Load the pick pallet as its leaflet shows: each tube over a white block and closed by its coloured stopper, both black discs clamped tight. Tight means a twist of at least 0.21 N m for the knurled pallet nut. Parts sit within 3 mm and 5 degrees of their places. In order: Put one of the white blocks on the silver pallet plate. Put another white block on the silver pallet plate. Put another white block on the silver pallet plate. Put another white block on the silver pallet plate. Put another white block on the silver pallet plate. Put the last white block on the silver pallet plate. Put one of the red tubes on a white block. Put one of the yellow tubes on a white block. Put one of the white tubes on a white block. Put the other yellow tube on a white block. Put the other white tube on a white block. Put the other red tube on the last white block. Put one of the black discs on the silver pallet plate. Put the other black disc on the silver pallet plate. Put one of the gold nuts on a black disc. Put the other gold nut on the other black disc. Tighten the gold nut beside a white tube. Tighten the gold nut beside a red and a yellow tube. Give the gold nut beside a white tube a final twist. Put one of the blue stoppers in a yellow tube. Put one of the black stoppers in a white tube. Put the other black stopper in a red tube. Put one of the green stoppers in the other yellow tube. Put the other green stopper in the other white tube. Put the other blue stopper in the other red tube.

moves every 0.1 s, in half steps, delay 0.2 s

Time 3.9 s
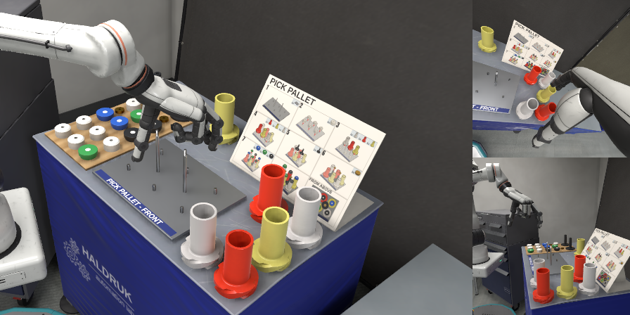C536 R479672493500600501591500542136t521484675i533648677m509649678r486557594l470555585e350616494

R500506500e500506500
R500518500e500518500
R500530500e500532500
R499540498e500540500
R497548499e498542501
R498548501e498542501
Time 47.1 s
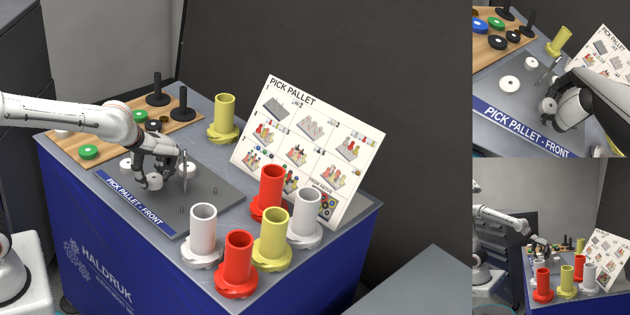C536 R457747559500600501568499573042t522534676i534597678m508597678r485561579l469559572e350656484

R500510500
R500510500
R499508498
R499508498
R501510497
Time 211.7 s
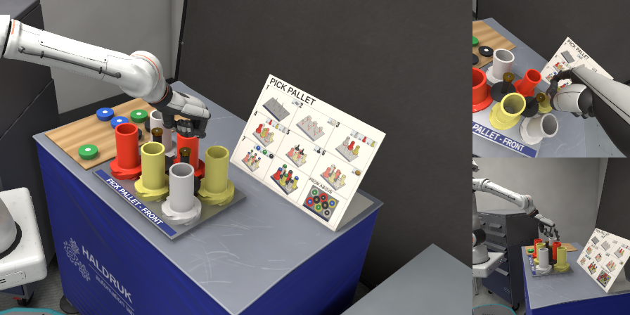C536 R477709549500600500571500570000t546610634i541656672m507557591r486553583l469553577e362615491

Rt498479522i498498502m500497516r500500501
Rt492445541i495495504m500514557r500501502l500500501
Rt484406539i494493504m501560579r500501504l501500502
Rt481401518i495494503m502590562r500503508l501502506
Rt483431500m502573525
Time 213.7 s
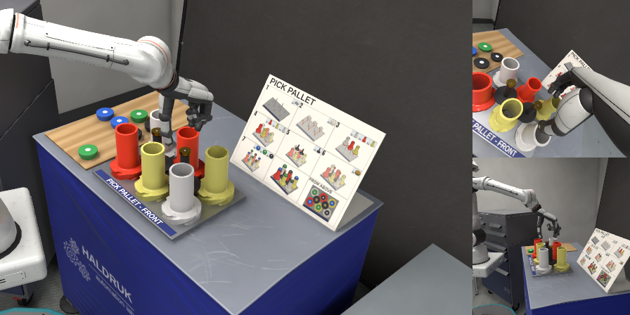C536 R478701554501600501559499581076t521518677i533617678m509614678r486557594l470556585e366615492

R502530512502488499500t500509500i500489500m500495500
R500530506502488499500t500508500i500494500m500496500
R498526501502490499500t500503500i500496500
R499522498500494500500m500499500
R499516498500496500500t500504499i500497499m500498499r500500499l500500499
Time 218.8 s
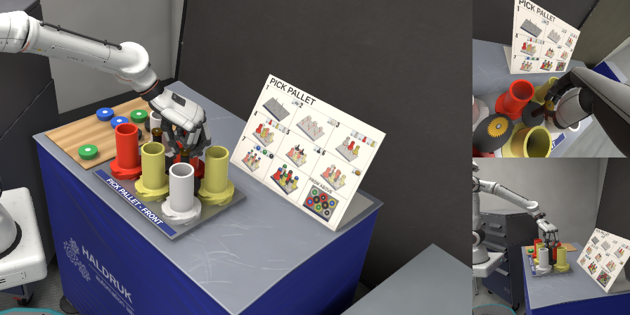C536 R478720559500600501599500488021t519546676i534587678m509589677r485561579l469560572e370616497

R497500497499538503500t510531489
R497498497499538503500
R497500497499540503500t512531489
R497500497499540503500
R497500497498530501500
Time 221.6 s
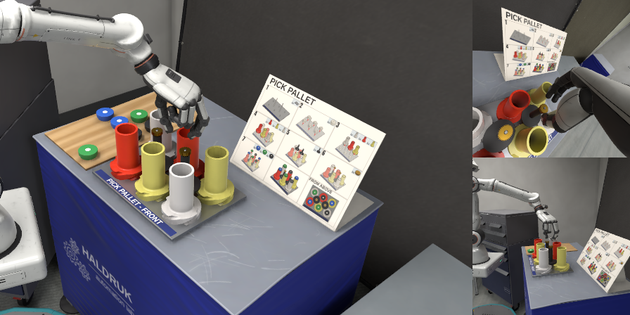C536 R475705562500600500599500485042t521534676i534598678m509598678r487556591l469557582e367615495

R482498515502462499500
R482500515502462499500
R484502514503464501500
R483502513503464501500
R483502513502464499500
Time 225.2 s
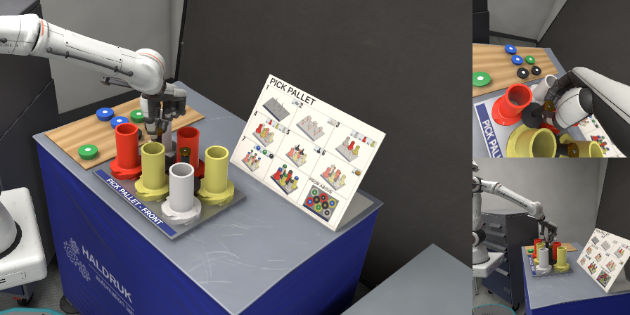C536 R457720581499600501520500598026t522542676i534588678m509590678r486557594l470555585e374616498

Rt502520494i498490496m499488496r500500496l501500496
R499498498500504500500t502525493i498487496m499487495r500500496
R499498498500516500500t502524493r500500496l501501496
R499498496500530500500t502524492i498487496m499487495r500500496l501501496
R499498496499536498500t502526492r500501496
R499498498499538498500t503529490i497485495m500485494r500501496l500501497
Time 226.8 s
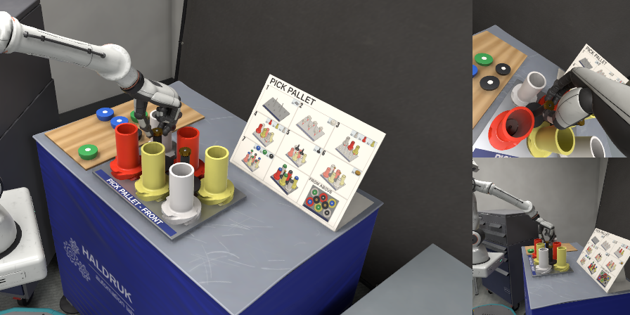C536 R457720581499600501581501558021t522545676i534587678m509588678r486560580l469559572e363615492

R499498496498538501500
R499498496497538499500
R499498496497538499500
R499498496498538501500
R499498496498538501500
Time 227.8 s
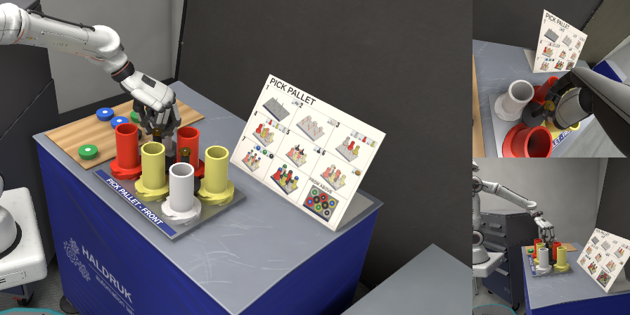C536 R456720581499600500600501490021t520545676i534587678m509588678r486561579l469559572e369616500

R498498494499538503500
R497498492499538503500
R495498493499532503500
R495498493498522501500t509529490i497485495m498482492
R495498493498516501500
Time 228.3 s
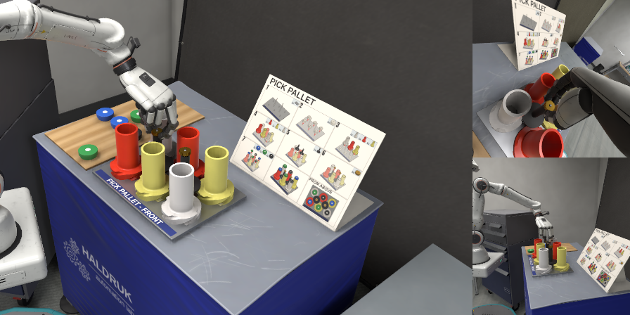C536 R456720581500600500590501457021t518545675i534586678m510589678r486561579l469559572e373618508

R495498493501514502500
R495498493501514502500
R499498496500498500500t511529490
R499498498
hold
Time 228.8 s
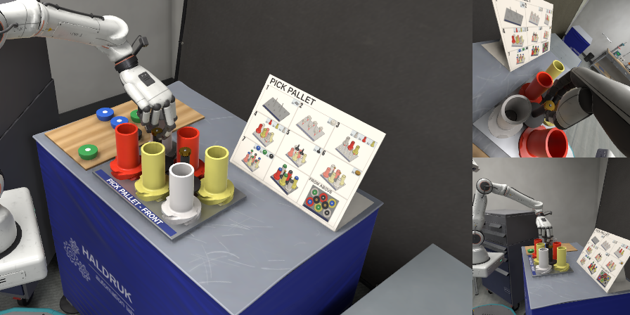C536 R456720581500600501583500444021t517545675i535586678m508588678r486561579l469559572e375619512

hold
Rt511530490
Rt509523493i497488496m500487495
Rt503508498i499496499m500496498
R499496498t500499500i500501500m500501500
R499494498t500499500i500501500m500501500
R499492498t501498500i500502500m500501500
R499486496t501498500i500502500m500501500
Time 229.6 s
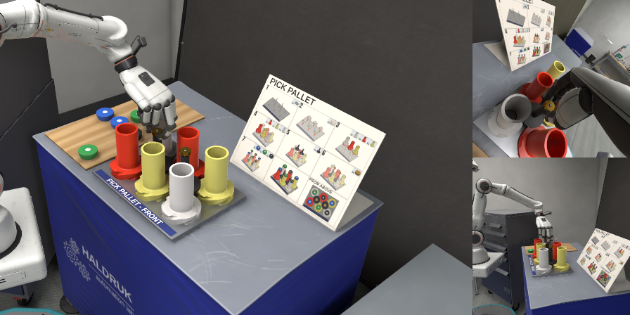C536 R456720581500600500585500447023t517544676i535587678m507589678r486561579l469559572e375619511

R499478496t501495500i499506500m500504500r500499502l500499502
R499470498t502496500i499506499m501505499
R499468498t503497501i499504500m501504500r500497508l500499506
R499472496m501501500r500498505l502496506
R499480498r500496506l501498508
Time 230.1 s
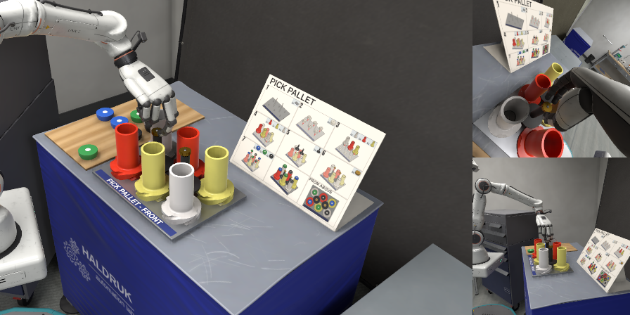C536 R456716581500600500585500447034t518539676i534594678m508594678r486560581l469558573e374618510

R499490498r500498505l501499506
hold
Rr500500503l501500502
Rr500501502
Rr500501502
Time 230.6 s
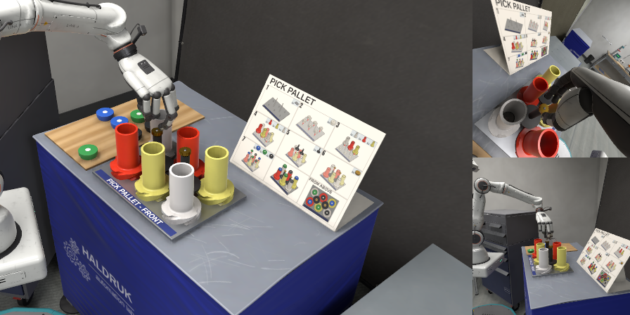C536 R456711581500600500585500447036t521537677i534595678m509595678r486556591l470555584e374618509

Rr500501502
hold
R500498496
hold
R501498497
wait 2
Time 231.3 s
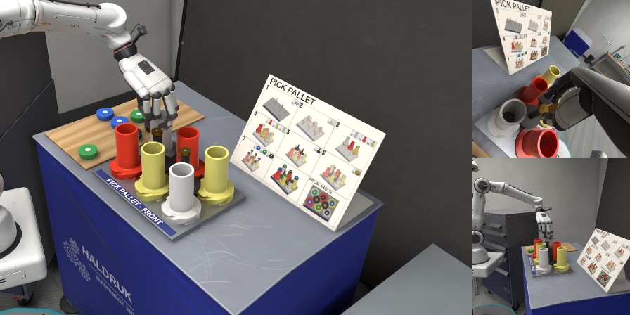C536 R456711581500600500585500447036t521537677i534595678m509595678r486557594l470555584e374618509

R499484498t501495500i500505500m500505500
R496466501500498500500t501489500i500511500m500511500
R486448514500492500500t500485500i500515500m500515500
R474444529500486500500t500487500i500513500m500513500
R459470551500480500500
R447504571500474500500
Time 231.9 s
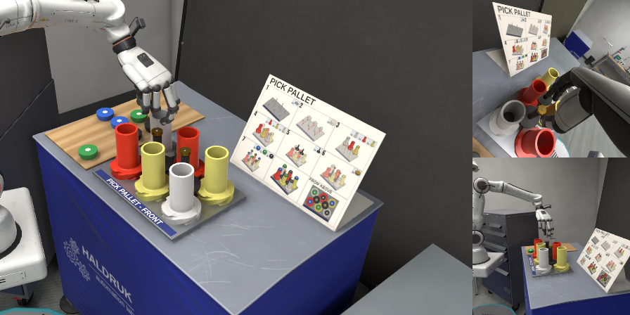C536 R455705583500600500586500449057t521527677i534606678m509606678r486557594l470555584e372617508

R443528576500470500500
R442538575501468502500
R442540575501466502500
R442540575503466501500
R444538574503464501500
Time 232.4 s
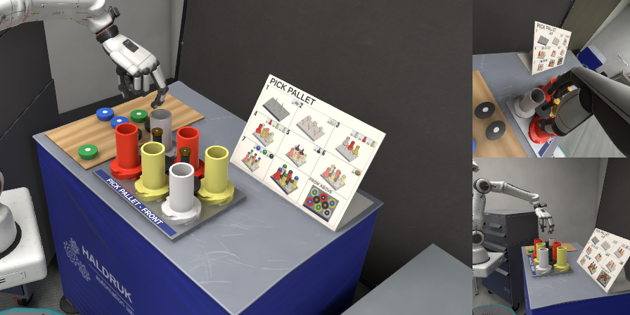C536 R442706601500600499596500472072t521520677i534613678m509613678r486557594l470555584e371618512

R444538574503464501500
R445538571503464503500
R443540572503464503500
R444538574504464500500
R442538575504464500500
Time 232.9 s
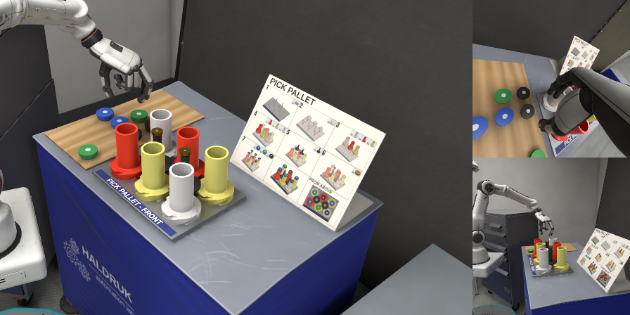C536 R426717622500600498600500505072t521520677i534613678m509613678r486557594l470555584e370621520

R442538575503466503500
R444540574503468503500
R448548568503472501500
R457554556504474500500
R470558539504478500500
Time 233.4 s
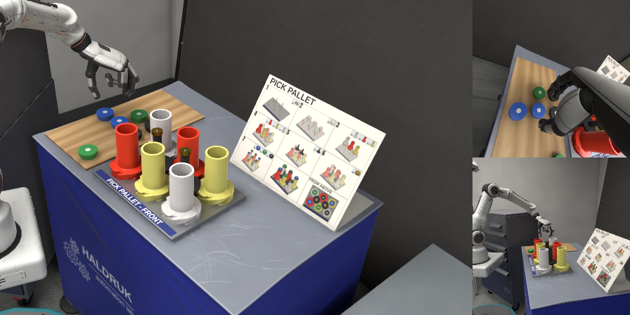C536 R411728643499600498593501537072t521520677i534613678m509613678r486557594l470555584e368625531

R482554521503486503500
R493544509503490503500
R498530501
R499514498503498501500
hold
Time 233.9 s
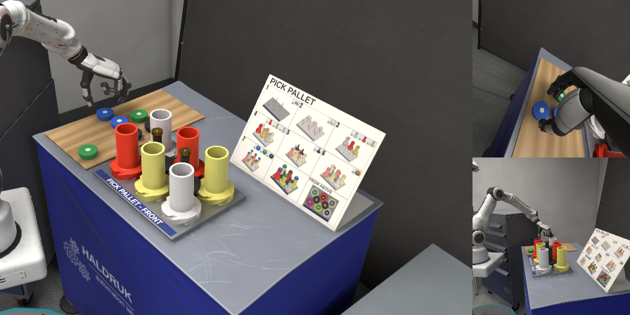C536 R403743653499600499585501553072t521520677i534613678m509613678r486557594l470555584e368630540

hold
hold
R499510496502498499500t500508500i500495500m500495500
R498522494501498497500
R498530494i500495500m500495500
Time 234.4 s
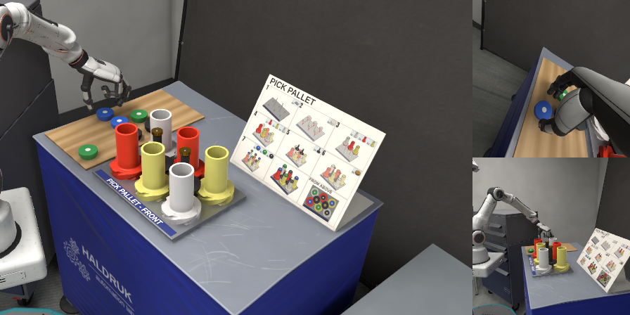C536 R403745653499600500584501554070t522521677i534612678m509612678r486557594l470555584e368630540

R499530496t500504500i500495500m500495500
R501526497t500504500i500495500m500495500
R499516498t500499500i500494500m500495500
R499506498i500494500m500495500
Rt500504499i500499499m500499499
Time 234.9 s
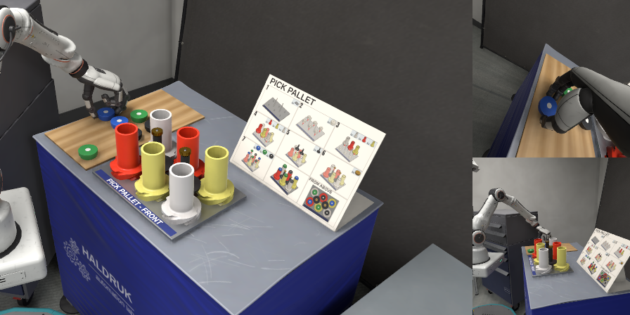C536 R403752653500600500584500554055t522529677i534605678m509604678r486557594l470555584e368632543

Rt501512498i499499499m500499499r500501497l500501498
Rt501518497i499496499m500497499r500500496l501500496
Ri499493499m500494498r500500496l501501496
Ri499492499m500493498r500500496l501501496
R499496498m500492498r499500496l501501496
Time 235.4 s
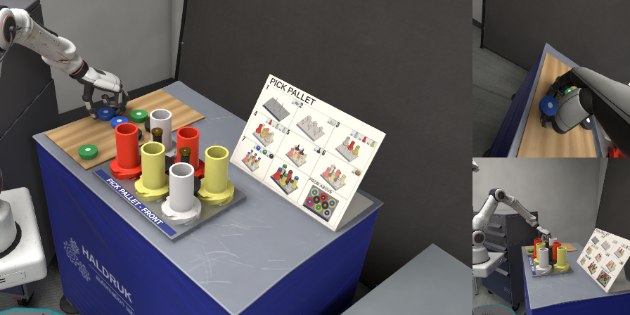C536 R403753653500600500584500554052t522531676i534604678m509604678r486557591l470556581e368633543

R499480498r499500496l500501497
R501460497r500501496l500501497
R504434494r500501496l500501497
R507414489
R516402481500498500500r500501497l500501497
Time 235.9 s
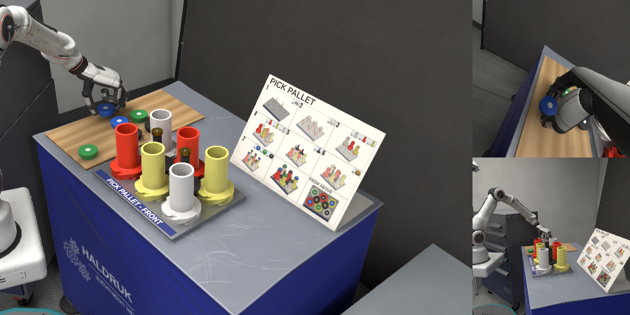C536 R403745652500600500584500554051t522531676i533603678m509603677r486558584l470558575e368630540

R528400471
R542406457r499502498
R553420446
R564438436
R570450429498498501500r500502499
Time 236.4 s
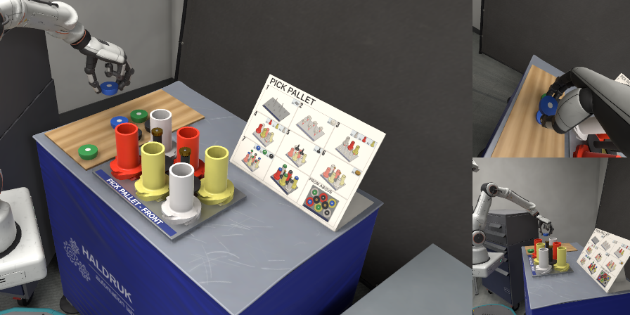C536 R411722645500600501584499555051t522531676i533603678m509603677r486559580l469559573e369623527

R573466426
R579474424
R579480424500498500500
R578482422
R578484422
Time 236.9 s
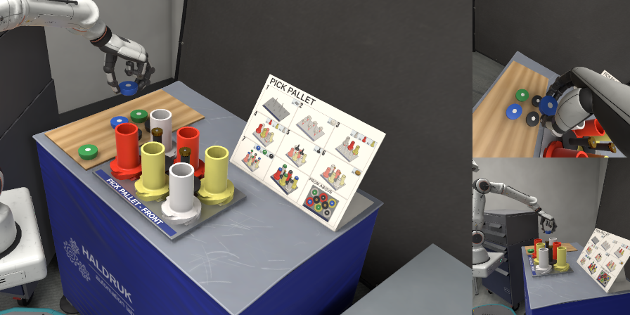C536 R431711626499600501583500556051t522531676i533603678m509603677r486561580l469559572e370618511

R578484422499500498500
R578482422
R578482422
R580482422499498498500
R576484423
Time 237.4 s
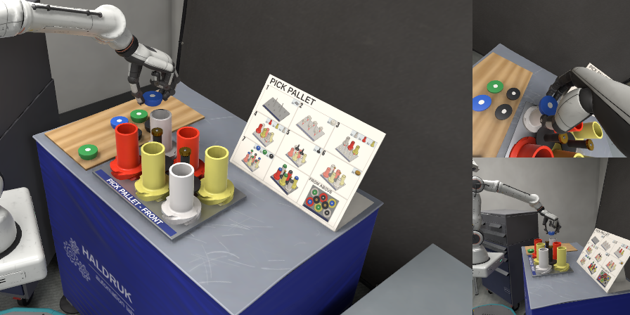C536 R452707605499600501582500557051t522531676i533603678m509603677r486561580l469559572e369616501

R577484420
R578482422
R580482422497500499500
R578484422497498499500
R578484422
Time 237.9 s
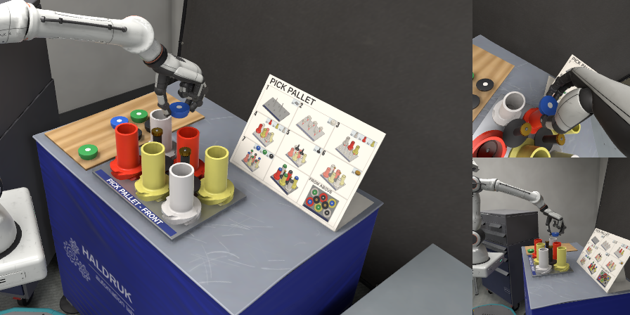C536 R474703585500600502581499558051t522531676i533603678m509603677r486561580l469559572e370616497

R578486422
R575498425499500498500
R569516432
R548538452
R528552471499500498500
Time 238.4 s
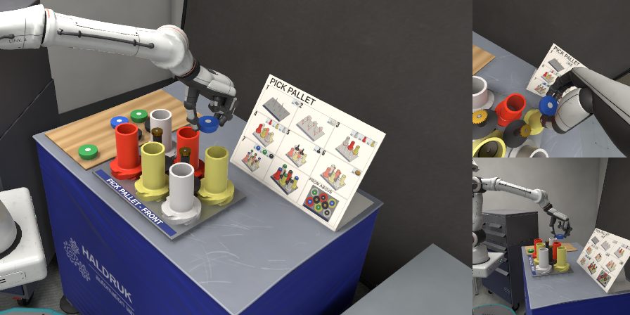C536 R496701564500600501580500560051t522531676i533603678m509603677r486561580l469559572e378617498

R510546486
R502532495
R497516499
hold
hold
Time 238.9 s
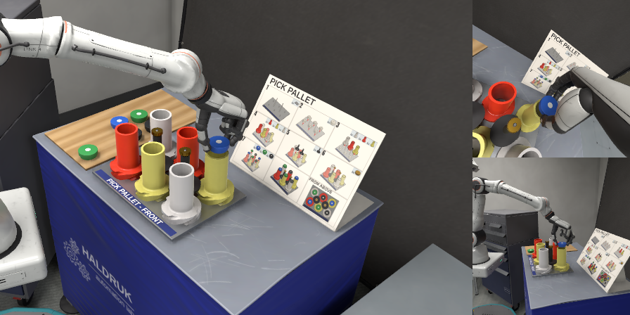C536 R502712558500600501580499560051t522531676i533603678m509603677r486561580l469559572e385619499

hold
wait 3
R497496499
hold
hold
hold
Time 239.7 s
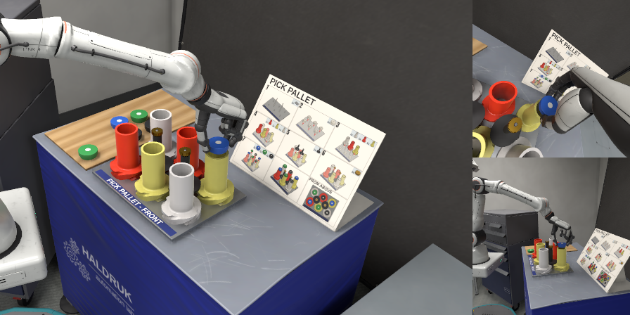C536 R501712559500600501580499560051t522531676i533603678m509603677r486561580l469559572e384618499

R497500499
R497502499
R497506497502500499500
R497508497
R497508499
R499508498
R499510498
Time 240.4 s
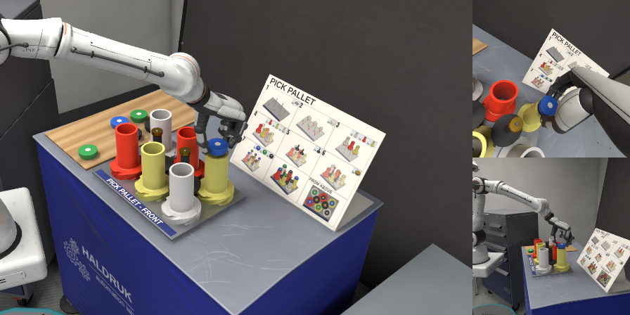C536 R501714558500600502580499560051t522531676i533603678m509603677r486561580l469559572e384618499

R497510499
R497510499
hold
hold
hold
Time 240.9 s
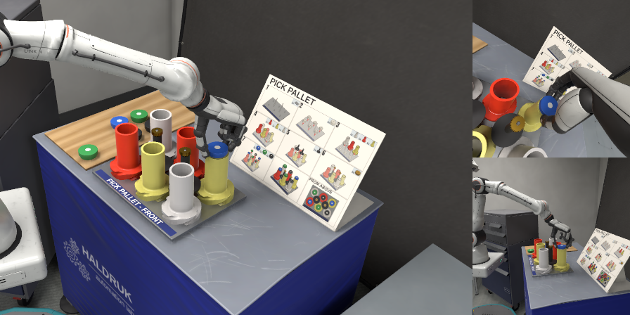C536 R501717559500600502580499560051t522530676i533603678m509603677r486561580l469559572e385619499

Rt500509498i500495499m500496499
R499498498t500502500i500499500m500499500
R499496498t500499500i500501500m500501500
R499492498t500499500i500502500m500502500
R497478499t500499500i500502500m500502500
R496460500t500498500i500503500m500502500
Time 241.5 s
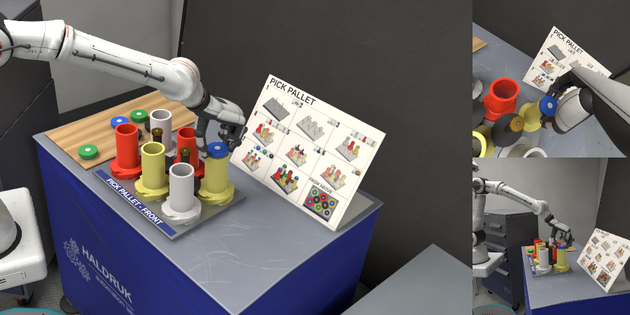C536 R501716558500600502580499560054t521529677i534604678m509604678r486561580l469559572e385619499

R494436507t500493500i500506500m500506500r500499502l500499502
R487422517500502500500t500491500i500508500m500508500r500500505l501496504
R467434544500504500500r500498505l501498507
R449458570498506501500t500497500r500497509l501499504
R439488584498508501500l500500503
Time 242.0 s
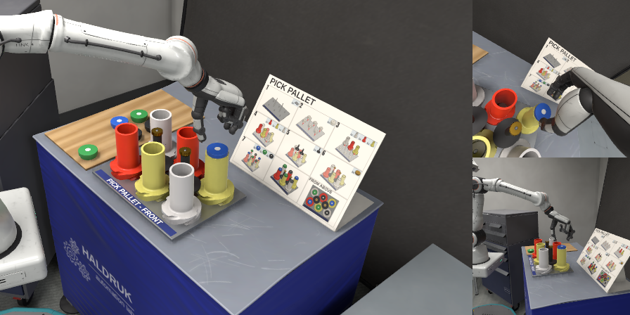C536 R499702562501600502581498559070t521521676i534612678m509612678r486560583l469556575e381618498

R440510586500508500500r500499507l500500502
R438520587501508502500r500500503l500500502
R437520589501508502500r500500502l501500502
R437518589500508500500r500500501l501500502
R438518587502510499500l501500503
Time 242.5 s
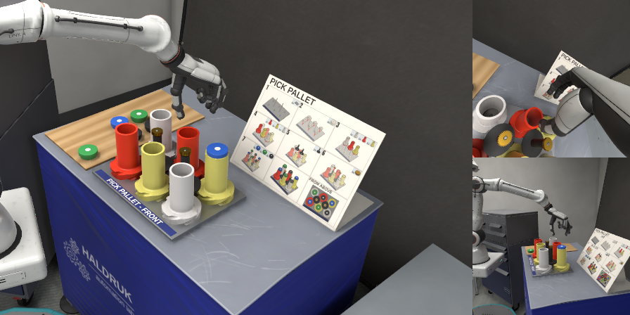C536 R481702587500600501586500551073t521519676i534614678m509614678r486557593l469556581e376617502

R438518587503510501500
R438520587501510502500l500500502
R440520586500510500500
R438522587500510500500
R439528584503508501500
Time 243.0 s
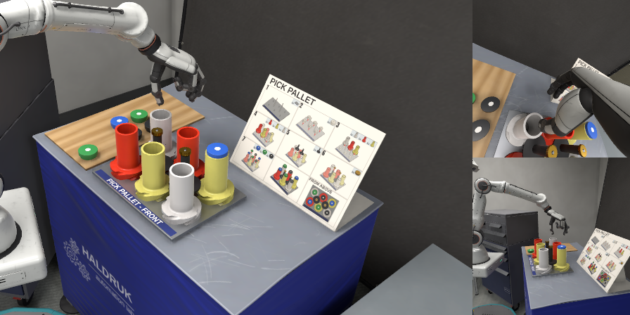C536 R466708610500600500590500543073t521519676i534614678m509614678r486557594l470556584e377618509

R442540581503508501500
R450556572501508502500
R455570563500508500500
R464584547502508499500
R474588533502506499500
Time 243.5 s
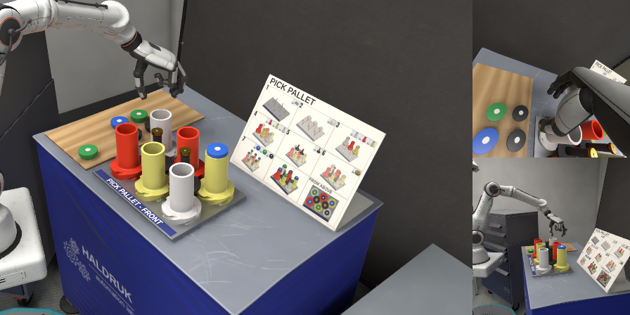C536 R451720632500600499594501535073t521519676i534614678m509614678r486557594l470556584e379623524

R485580518503504501500
R493568509503504501500
R496548501
R497532499
R499512498
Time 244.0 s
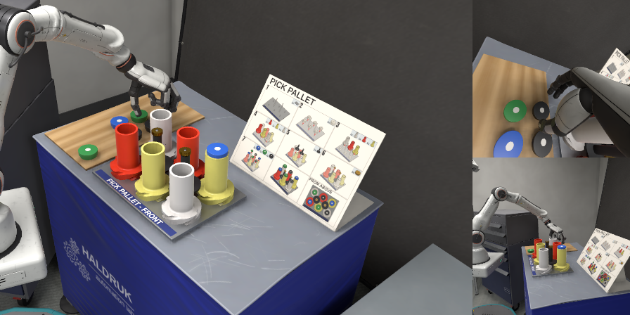C536 R445742639499600500596501529073t521519676i534614678m509614678r486557594l470556584e381631537

hold
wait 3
R500498496
hold
hold
hold
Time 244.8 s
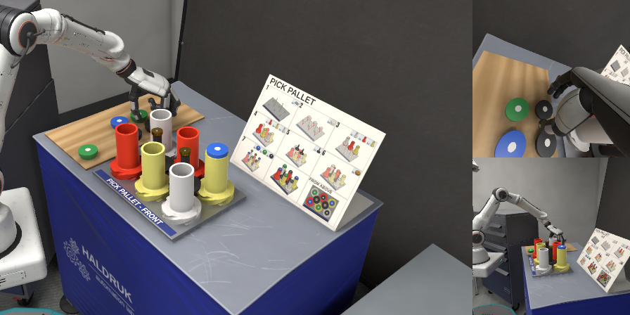C536 R446745639499600500596501529073t521519676i534614678m509614678r486557594l470556584e382632539

R499508498500502500500t500505500i500495500m500495500
R501520497
R500528496t500505500i500495500m500495500
R499528496t500504500i500495500m500495500
R499522498t500504500i500495500m500495500
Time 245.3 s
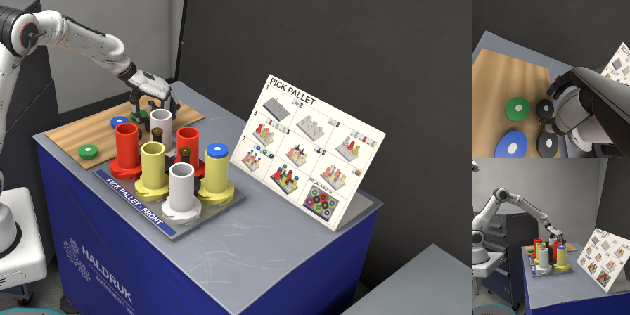C536 R446748639499600500596501529065t521523677i534609678m509609678r486557594l470556584e382633540

R499514498t500504500i500495500m500495500
Rt500504500i500495500m500495500
Rt500504500i500495500m500495500
R499498498t500502500i500499500m500499500
Rt500508499i499498499m500498499r500500498l501500498
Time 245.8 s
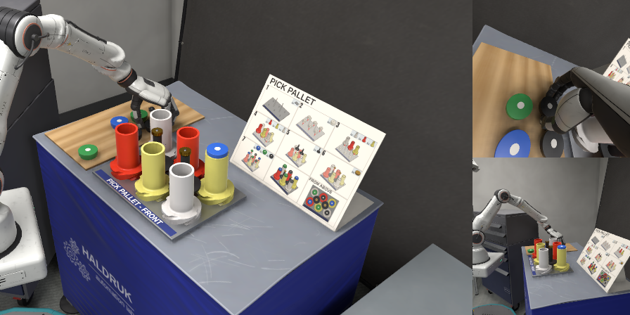C536 R446753639499600500596501529054t521527677i534602678m509602678r486557594l470556584e383634542

Rt501514498i499495499m500495498r500500496l501500496
Rt501515497i499493499m500494498r500500496
Rt501516497i499492499m500492498r500500496l501501496
Rr500500496l501501497
R499496498i499491498r500500496l501501497
R499482498r500501496l500501497
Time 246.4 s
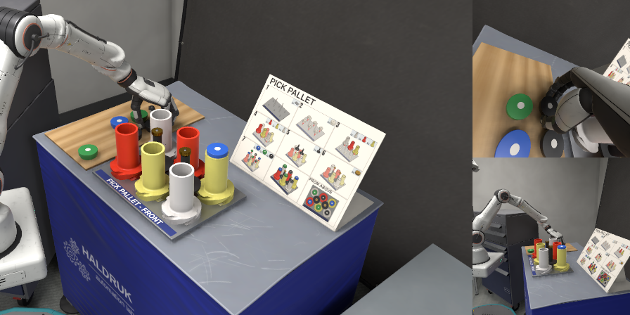C536 R446753639499600500596501529051t522529676i534602678m509602678r486557588l470557579e383634542

R499462498
R499436496i499492499r499501496l500501497
R500416494
R501402487500498500500r499501497l500501497
R506398476498496501500
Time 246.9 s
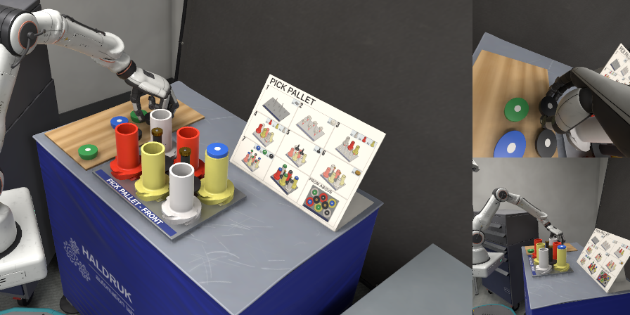C536 R446740639500600500596500529051t521529676i534602678m509602678r486558582l470558574e381631537

R510400462498494501500r500502498
R514404450500492500500
R519416435500492500500
R523430423499492503500r499502499
R527444411499492503500
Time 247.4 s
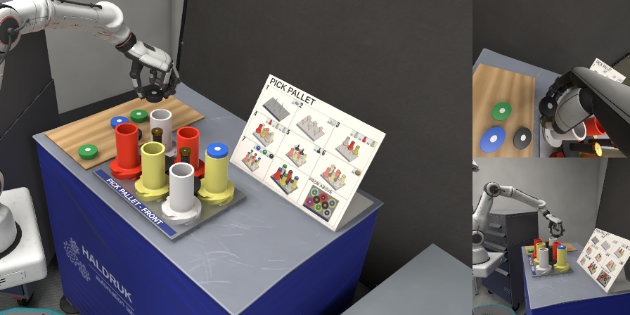C536 R449715628500600501594500534051t521529676i534602678m509602678r486560580l469559572e377622521

R527456407498492501500
R528466402498494501500
R531474399498492501500
R532478396498492501500
R531480399500492500500
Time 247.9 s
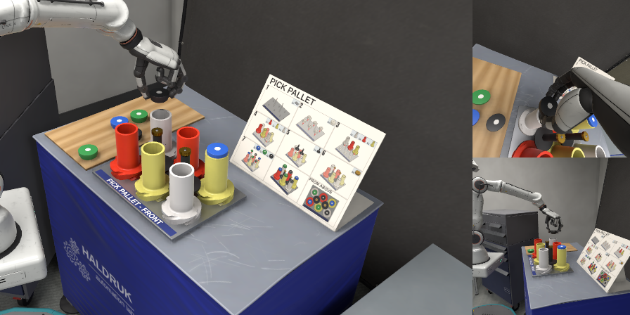C536 R457703603499600500591501542051t521529676i534602678m509602678r485561579l469559572e370616502

R532480401500492500500
R531480399497492499500
R531480399497492499500
R530480397498492501500
R530480397498492501500
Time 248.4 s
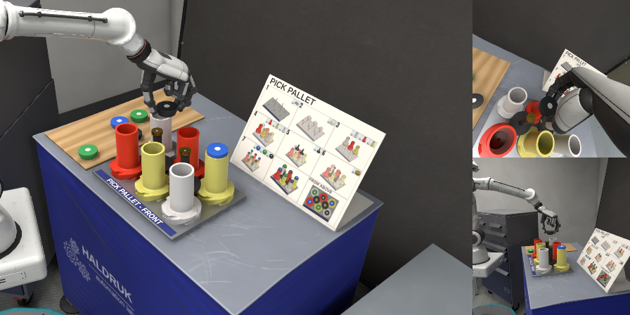C536 R465699578500600501587500549051t521529676i534602678m509602678r485561579l469559572e363615491

R531482399498492501500
R533488398498494501500
R531500399497494499500
R527526411497494499500
R522550428498494501500
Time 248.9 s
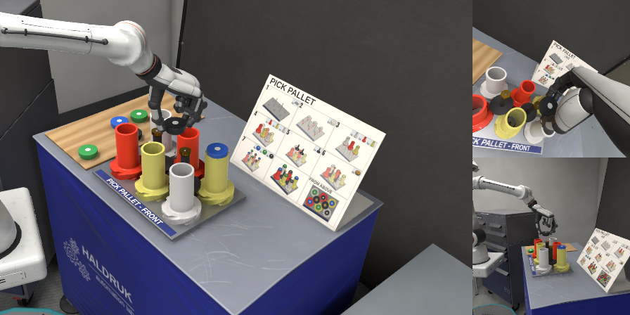C536 R474694550500600502583499555051t521529676i534602678m509602678r485561579l469559572e355616488

R515564454
R506562476497498499500
R501546491497498499500
R500532496
R499516498
